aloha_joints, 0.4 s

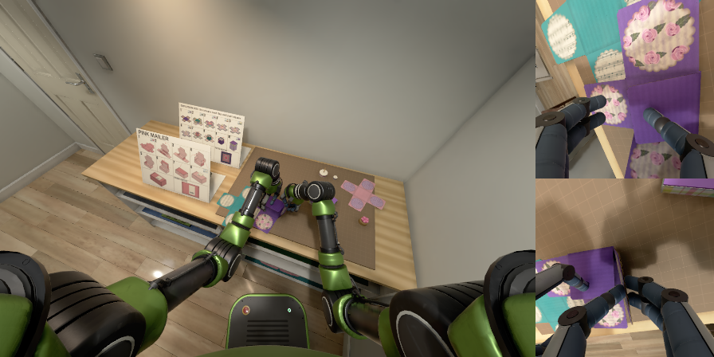R joints -6 2 115 36 -81 136, 516 -94 90, 11 14 -98, -56 -81 -17, 0, tips 0 -6 145, 12 6 147, -12 8 146. L joints -25 25 84 10 -93 163, 534 0 65, -32 21 -92, 64 -67 -38, 45, tips 0 32 145, 12 -31 147, -12 -31 146. Torso joints 628. Base. Head 0 52. Camera 109 -1 807, 62 0 -79, 0 -100 0
[-0.431, 0.429, 1.469, 0.177, -1.625, 2.849, 0.36, 0.000, 0.032, 0.145, 0.012, -0.031, 0.147, -0.012, -0.031, 0.146, -0.104, 0.033, 2.011, 0.624, -1.413, 2.381, 0.00, 0.000, -0.006, 0.145, 0.012, 0.006, 0.147, -0.012, 0.008, 0.146, 0.628, 0.000, 0.000, 0.000, -0.002, 0.902]

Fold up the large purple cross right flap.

[-0.433, 0.431, 1.432, 0.171, -1.626, 2.850, 0.36, 0.000, 0.031, 0.145, 0.012, -0.031, 0.147, -0.012, -0.031, 0.146, -0.105, 0.033, 2.011, 0.623, -1.413, 2.382, 0.00, 0.000, 0.003, 0.141, 0.012, -0.003, 0.143, -0.012, -0.003, 0.141, 0.628, 0.000, 0.000, 0.000, -0.001, 0.902]
